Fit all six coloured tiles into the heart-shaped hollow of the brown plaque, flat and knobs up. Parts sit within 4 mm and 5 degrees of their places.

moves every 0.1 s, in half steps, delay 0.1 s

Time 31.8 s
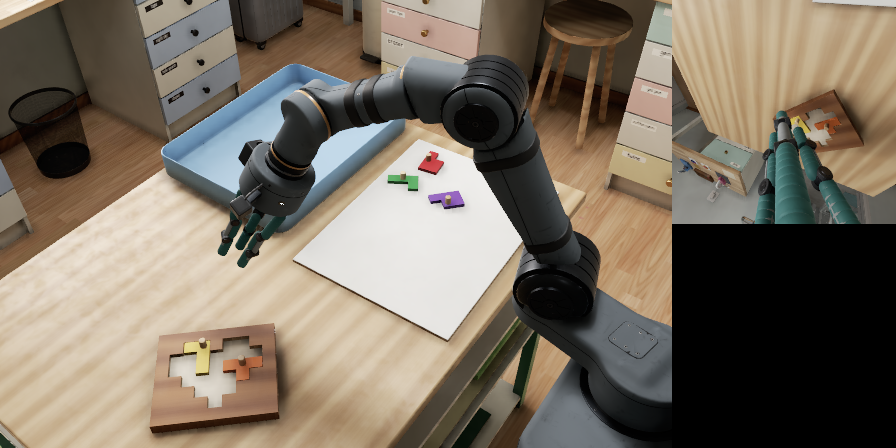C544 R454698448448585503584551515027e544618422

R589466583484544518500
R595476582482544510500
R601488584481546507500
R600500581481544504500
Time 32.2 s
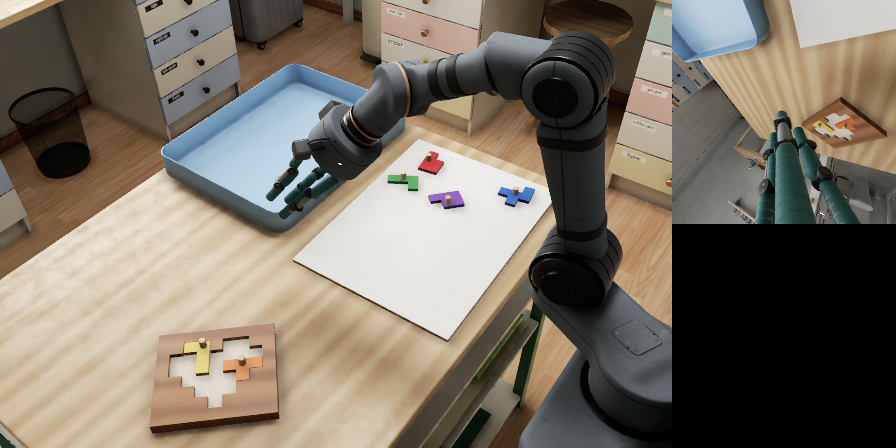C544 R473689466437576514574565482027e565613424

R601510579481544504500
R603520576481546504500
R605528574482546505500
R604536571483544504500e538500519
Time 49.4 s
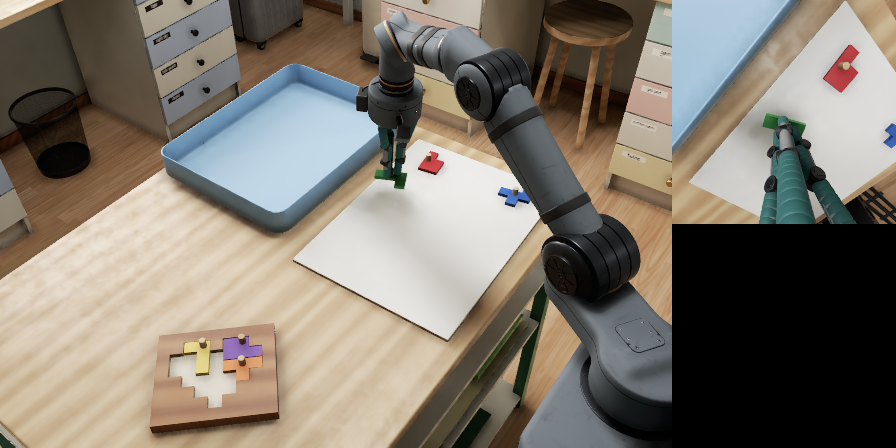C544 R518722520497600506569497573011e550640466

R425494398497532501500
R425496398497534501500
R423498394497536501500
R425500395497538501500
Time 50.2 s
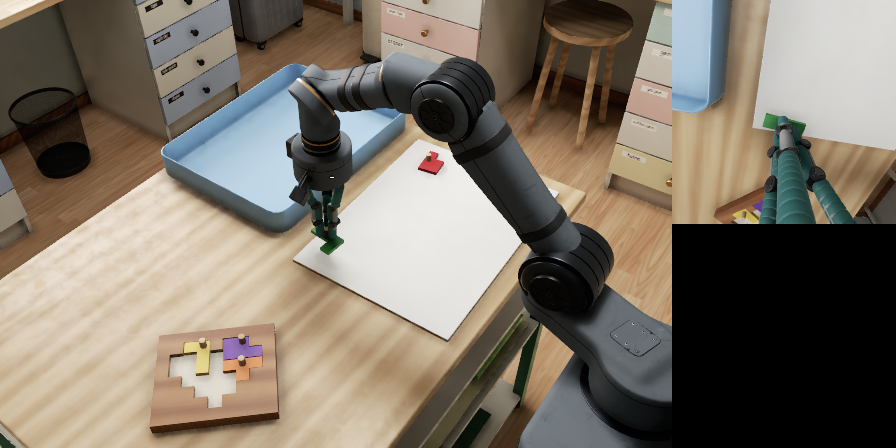C544 R485721475499600505596500527011e532630439

R424504397497538501500
R422504395497538501500
R423504398499538502500
R424506399500536500500
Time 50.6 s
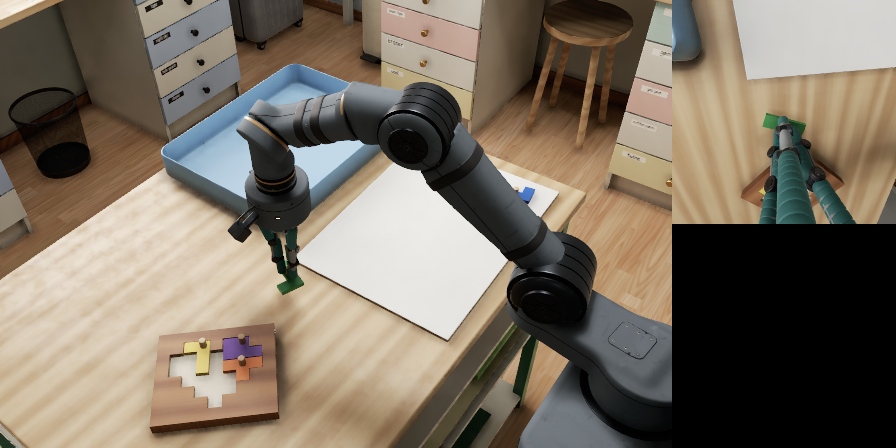C544 R468721452500600503600500498011e519632427

R424508397500534500500
R426508400500532500500
R430510405499528502500
R441510422499522502500
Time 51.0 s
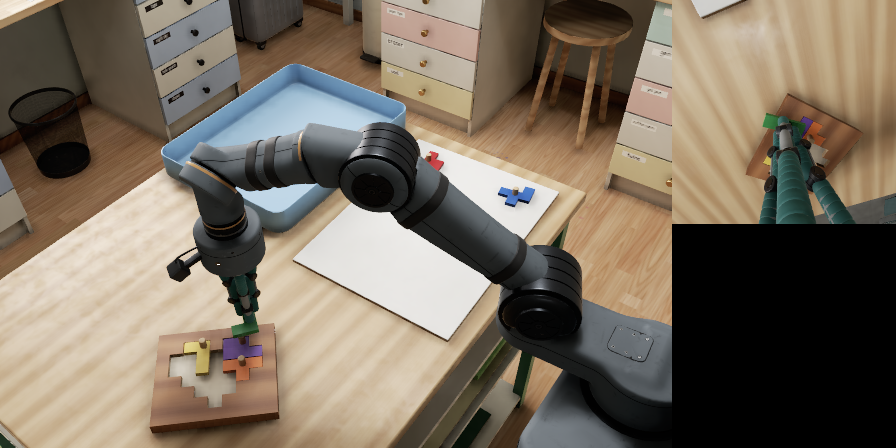C544 R451723430502600502596499473011e506638414

R452508438499516502500
R468506458499510502500
R480504475
R490502489500502500500
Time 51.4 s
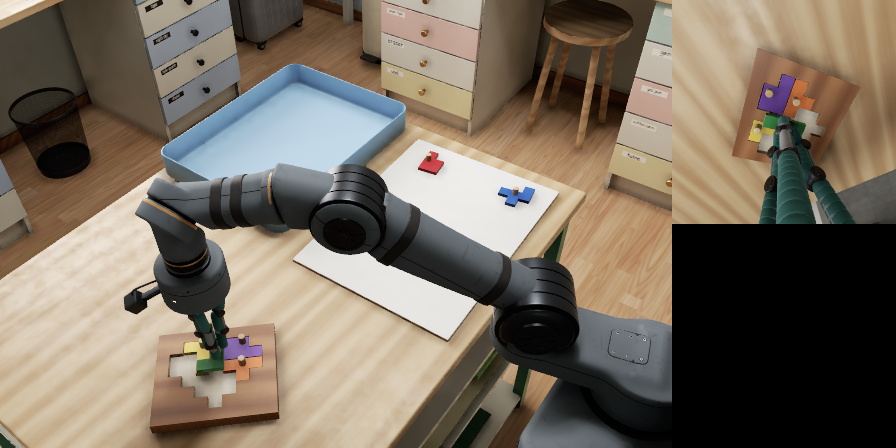C544 R441725416502600502592499460011e497646405

hold
hold
hold
hold
hold
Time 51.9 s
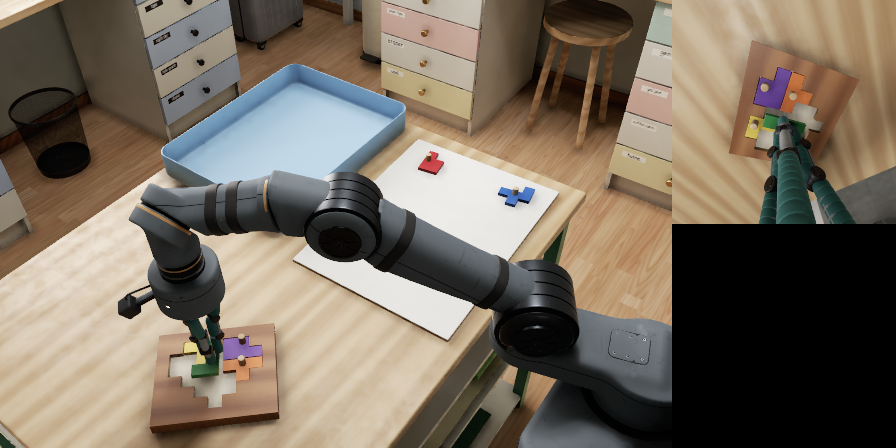C544 R440725415502600502591499459011e496647404

R503504499
R503508499501500503500
R503510499
R500510500
R500512500
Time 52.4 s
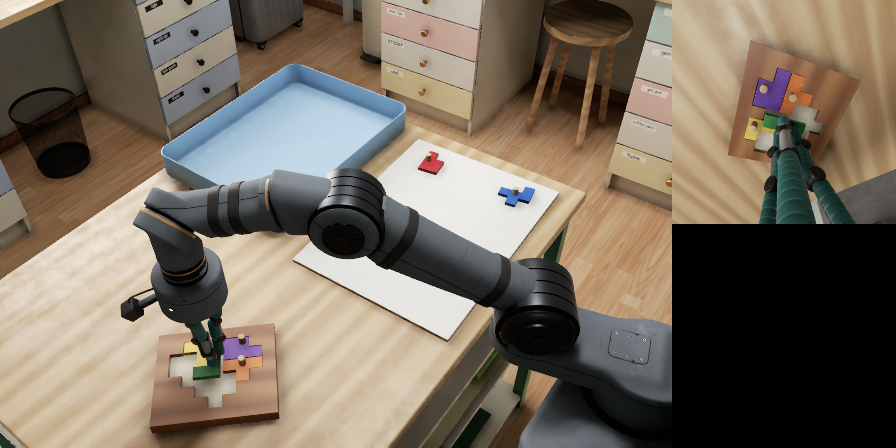C544 R440726415501600502591500459011e497646404

R501512498
R501510498
R500508500
R499506502
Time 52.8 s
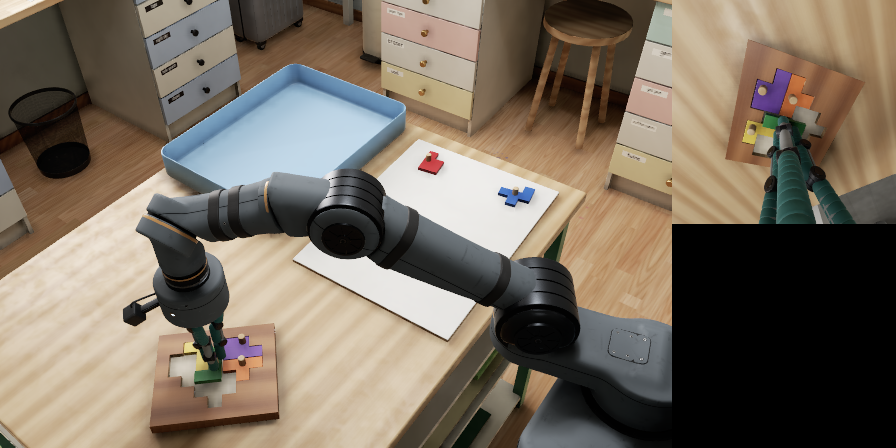C544 R440729414501600502591500459011e497646404

R502504501
hold
hold
R497500501
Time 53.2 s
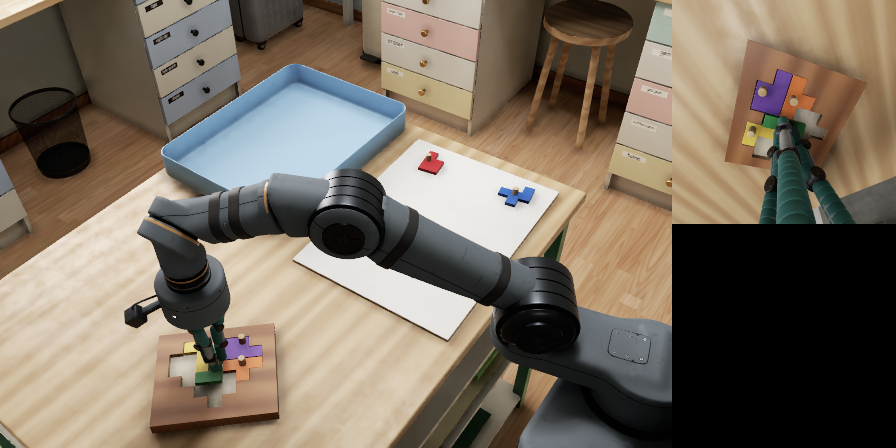C544 R440730414501600502591500459011e497646404

hold
R498502499
hold
hold
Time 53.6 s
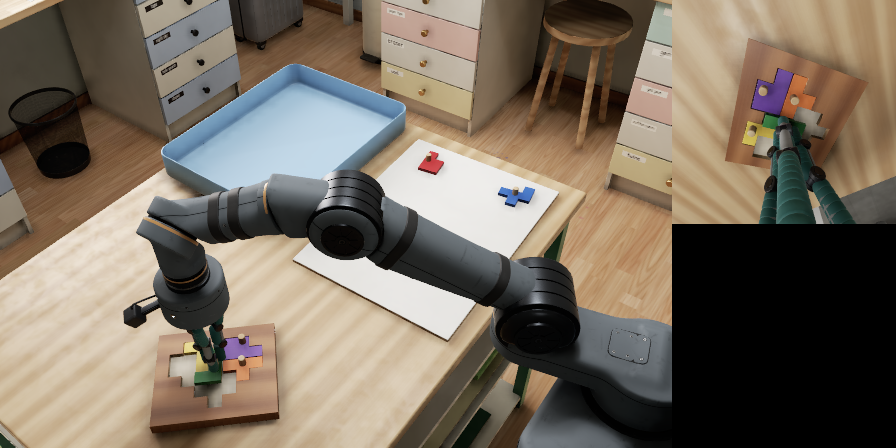C544 R440730414501600502591500459011e497647404

R502500501
R501502503
R501504503
R499506502
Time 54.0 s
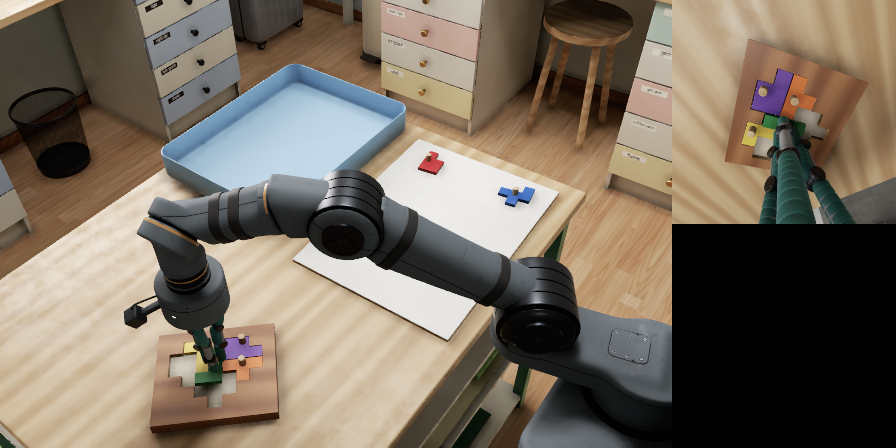C544 R440730415501600502591500459011e497647404

R500508500
R500506500
hold
hold
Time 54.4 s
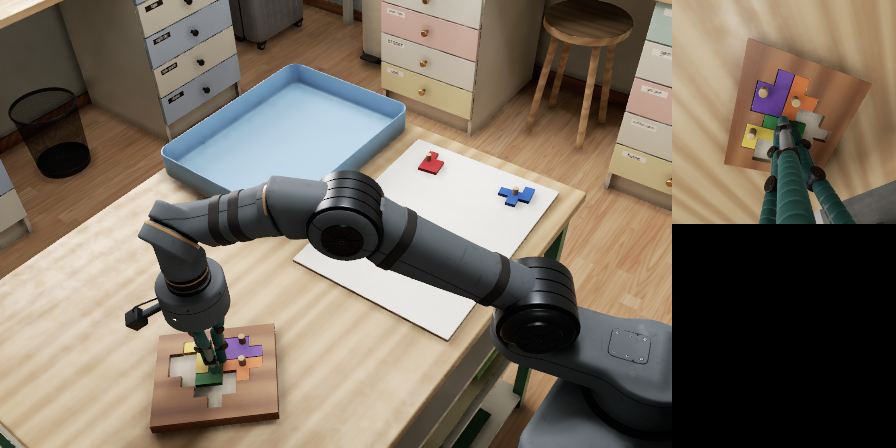C544 R440732415501600502591500459011e497647405

R500500500500500500510
hold
hold
hold
hold
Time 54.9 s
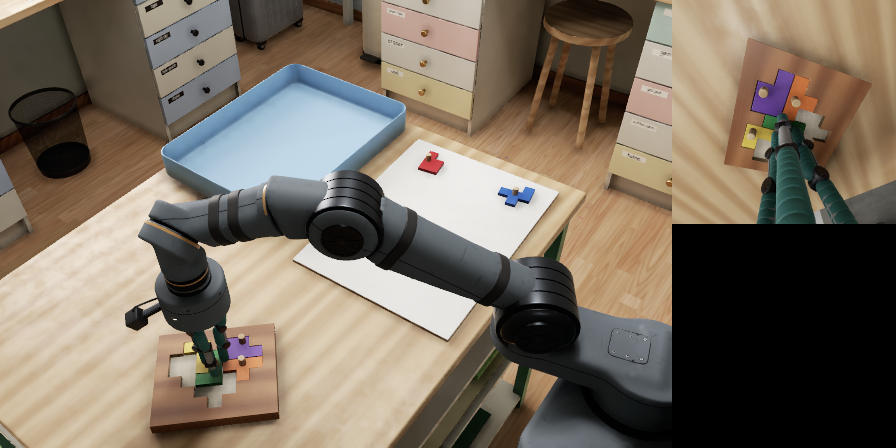C544 R440732415501600502591500459021e497647405

hold
R500488500500500500506
R501474503
R504454512498502506500
R511436524499504513500
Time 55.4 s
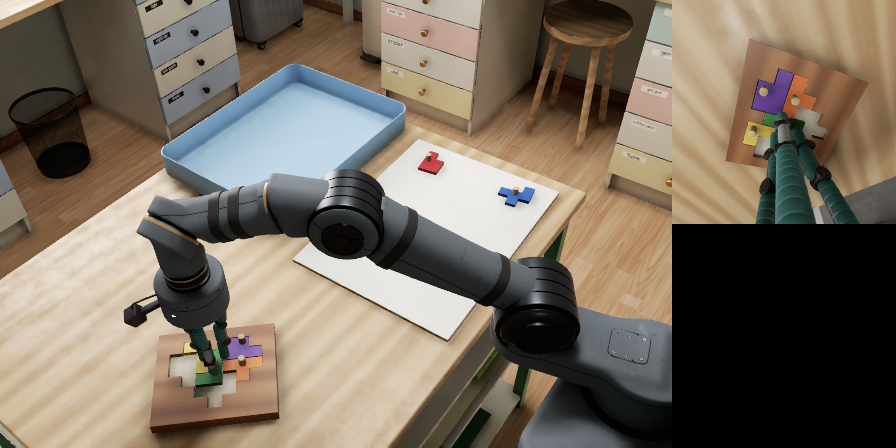C544 R440729415500600502591500459027e497646405

R523422550497506524500
R530416572496508536500e614414556
R541418592496510543500
R548424600497510546500
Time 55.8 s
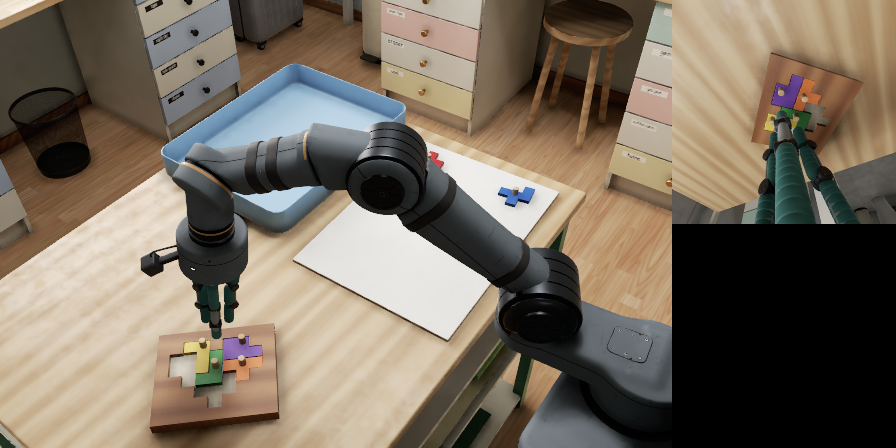C544 R444713425483598501588516455027e514631412

R550434601499512547500
R553442603501514543500
R559448609504514538500
R562456611506514532500
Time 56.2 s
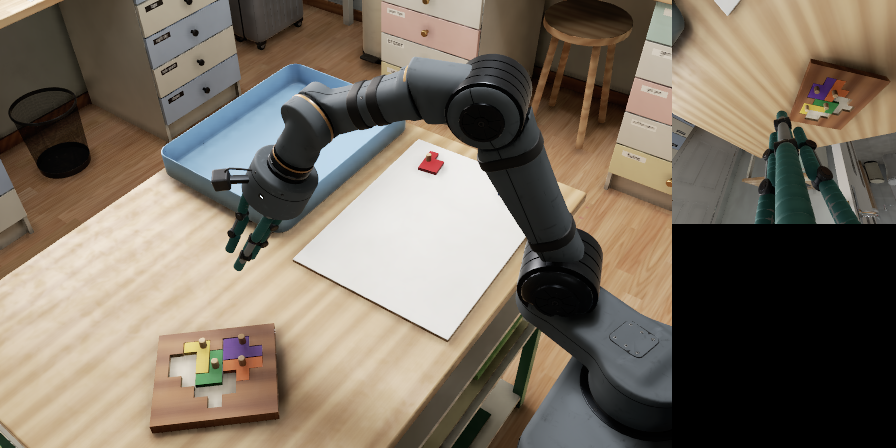C544 R455698447450587504573544448027e544618423

R566464611506514520500
R571474607505516510500
R576482608505516503500
R580490608506516499500
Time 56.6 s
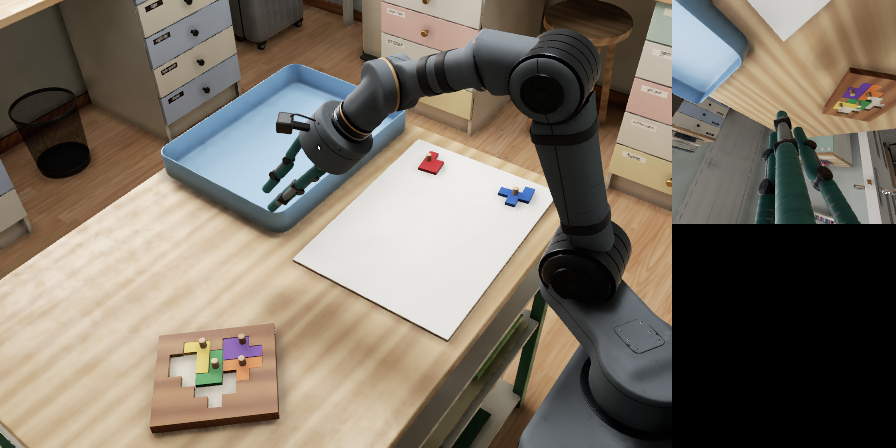C544 R470690471437576514558558443027e562615429

R583498608504516498500
R583508603504518498500
R586516603504518498500
R587522601505516496500e535510539
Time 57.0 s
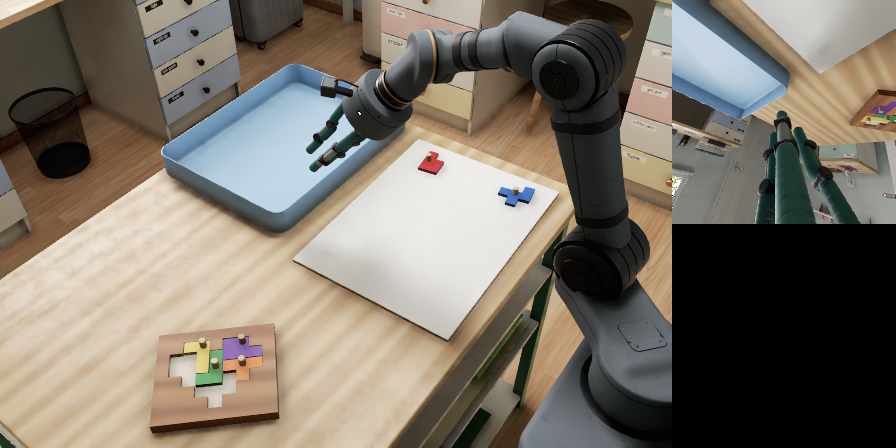C544 R488690494440576524551560438027e570615435

R588528597505516496500e535514542
R590536593503516495500
R590544589497516486500
R591552584490516475500
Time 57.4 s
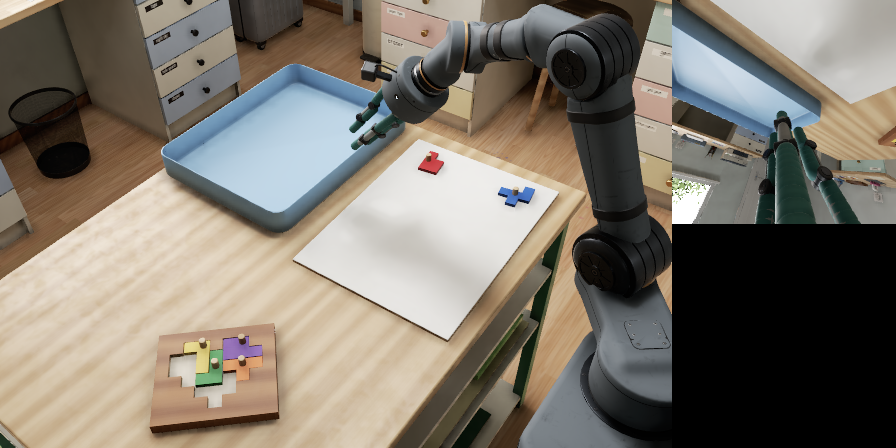C544 R507696515446577533546560434027e577618445

R589560580485516464500
R589564576479514458500
R583566567476514459500
R576568563477514462500
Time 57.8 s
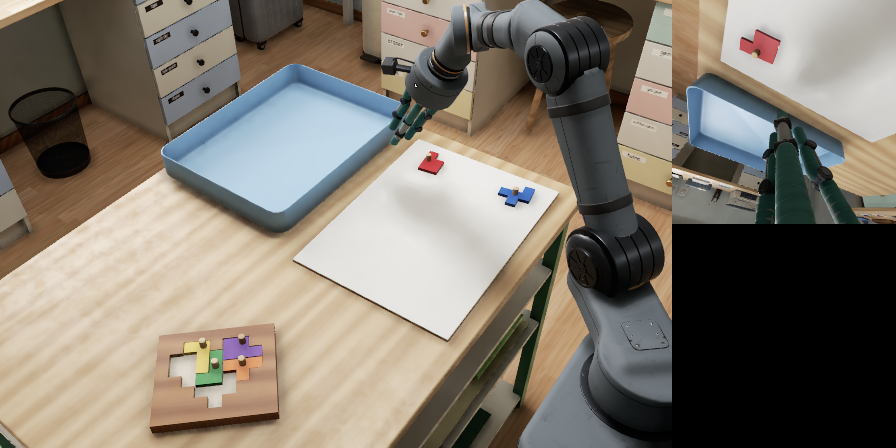C544 R527708533469591527550540423027e572627460

R560566550482510469500
R545564541486508477500
R528552527493506486500
R510536514498502492500
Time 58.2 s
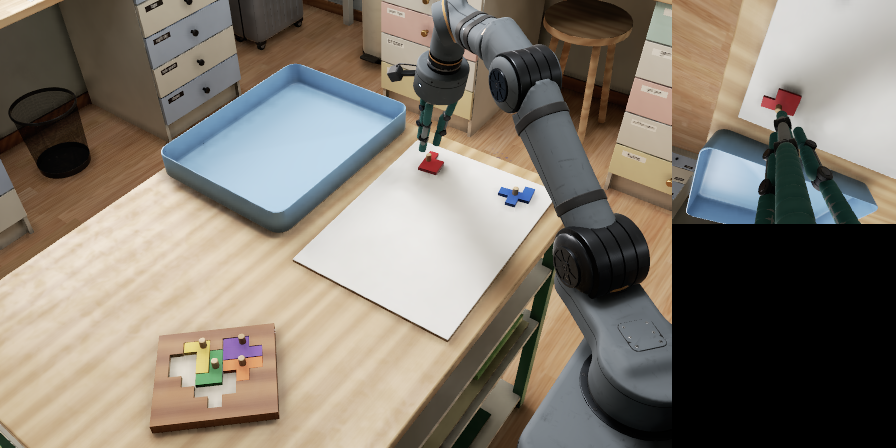C544 R541722544492599514550516415027e565648478

R503518507
R499506502
hold
hold
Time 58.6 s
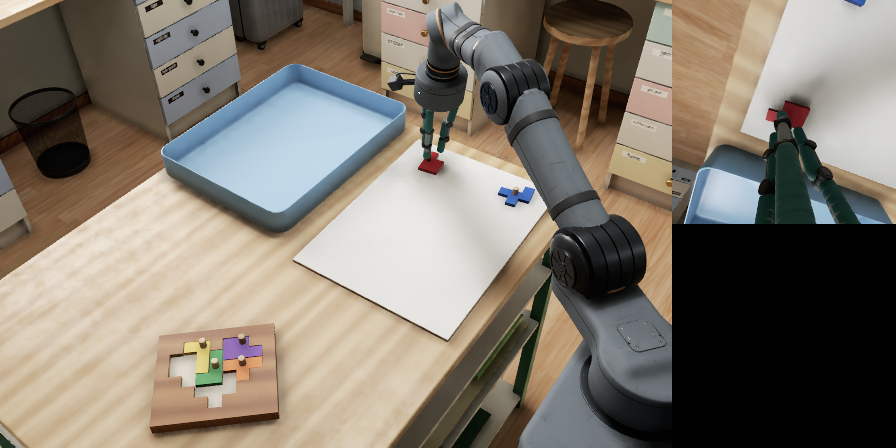C544 R543728546496599513550513415027e564654480

R494512501500500500494
R493524503500502500500
R495524504
R499516502
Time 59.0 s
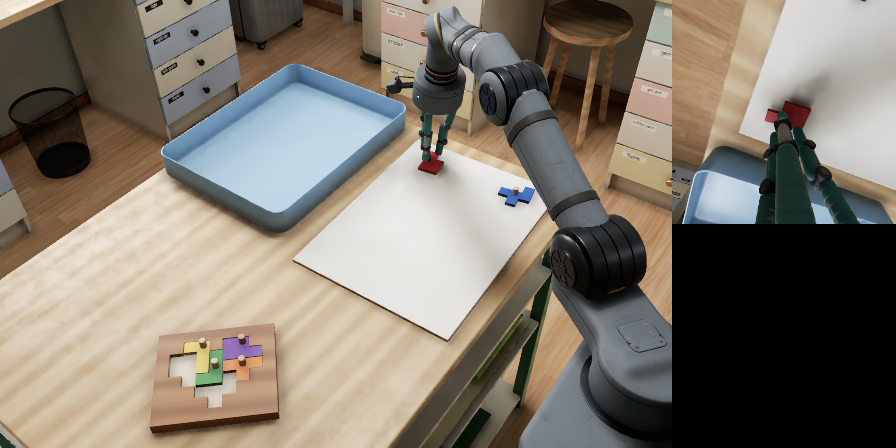C544 R542730546496599513550513414021e563655481

R500508500
hold
hold
R500500500499500502487
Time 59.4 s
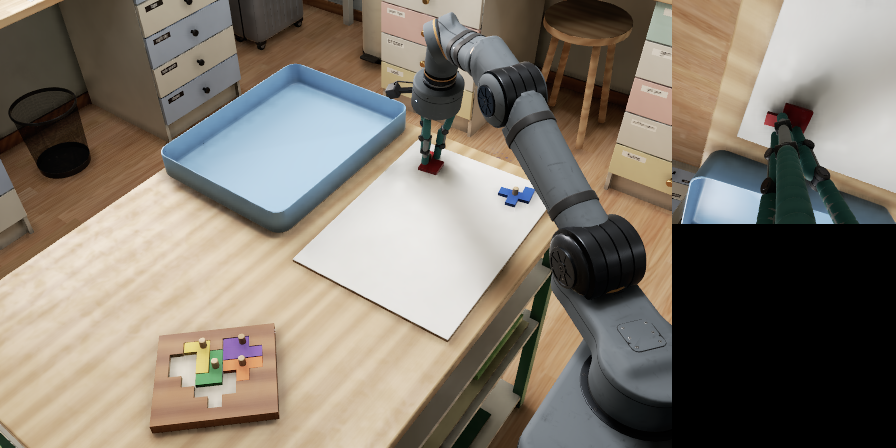C544 R542732546496599513549514414021e563655481

hold
R502500501500500500500
hold
hold
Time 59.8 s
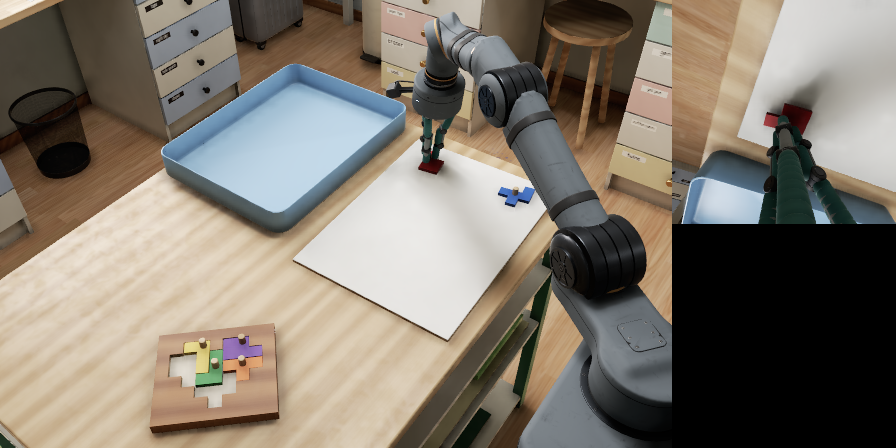C544 R542732546495599513549514414012e563656481

hold
hold
R499496502
R499488502
R500476500
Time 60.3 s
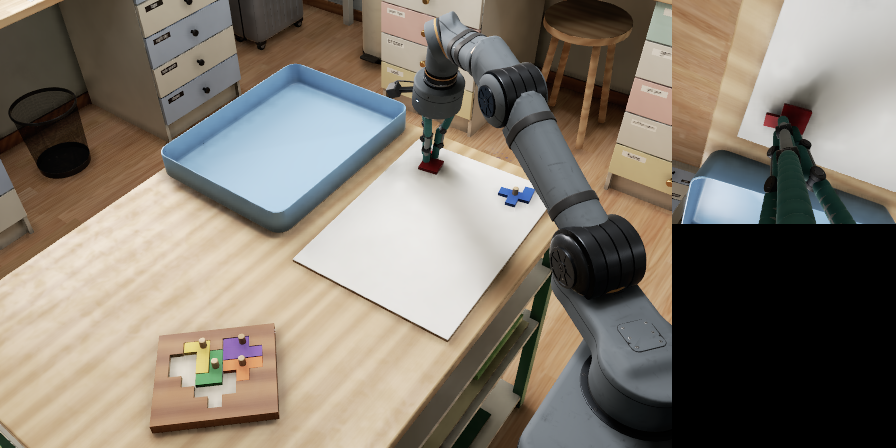C544 R542732546495599513549513414011e563656481

R500464500500500500492
R501464498
R501472498
R500486500
